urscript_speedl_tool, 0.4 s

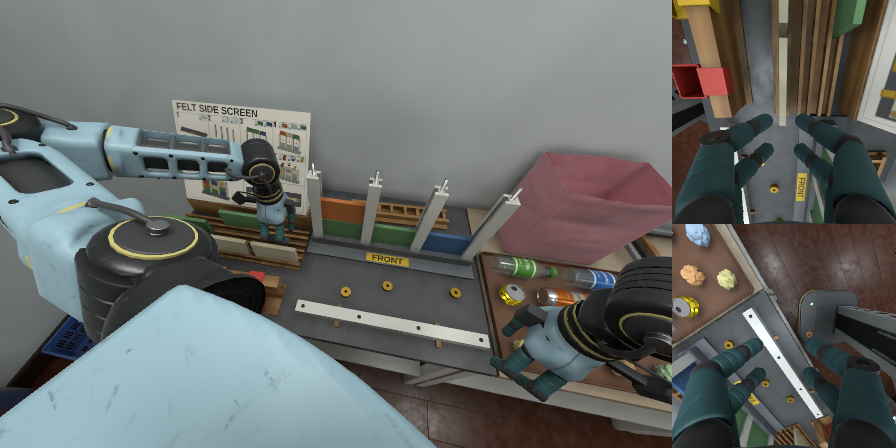R 286 426 67, 0 100 0, -65 0 -76, 42, tips 18 -29 131, 19 29 131, -19 29 131, -19 -29 131. L -140 499 358, 1 100 0, 18 0 98, 23, tips 19 19 132, 19 -19 131, -19 -19 131, -19 19 131. Base. Head 41 52. Camera 664, 0 79 61, 100 0 0

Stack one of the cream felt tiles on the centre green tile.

speedl(in_tool([-0.001, -0.001, 0.000, 0.00, 0.00, 0.00]), a=5) # right
rq_move(158) # right
set_thumb([0.000, 0.000, 0.000]) # right
set_index([0.000, 0.000, 0.000]) # right
set_middle([0.000, 0.000, 0.000]) # right
set_ring([0.000, 0.000, 0.000]) # right
speedl(in_tool([0.090, 0.000, 0.064, 0.01, 0.00, 0.01]), a=5) # left
rq_move(203) # left
set_thumb([0.000, 0.000, 0.000]) # left
set_index([0.000, 0.000, 0.000]) # left
set_middle([0.000, 0.000, 0.000]) # left
set_ring([0.000, 0.000, 0.000]) # left
set_base([0.000, 0.000, 0.000])
set_head([0.00, 0.00])
